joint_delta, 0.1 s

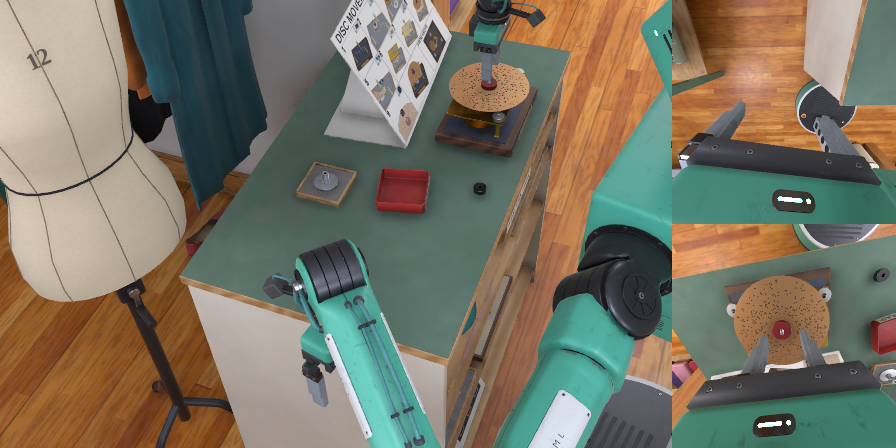R joints 115 58 -111 110 -77 87 36, 538 -315 147, -1 0 -100, -21 98 1, 46. L joints -51 84 79 125 104 -115 33, 348 487 224, 0 0 -100, 0 -100 0, 110. Torso joints 608. Base. Camera -75 965 1209, 44 -52 -73, -82 -57 -9

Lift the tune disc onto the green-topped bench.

R491502496498490493506500 B500500500
